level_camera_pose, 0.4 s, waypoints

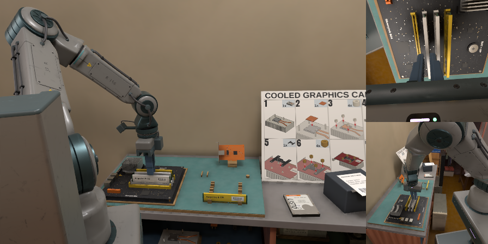R -130 463 918, 0 100 0, 18 0 98, 10. Base. Camera 547, -2 31 95, 100 6 0
R467616479500600500518500598010 B500500500

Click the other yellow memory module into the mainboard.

R486614471500600500517500599020
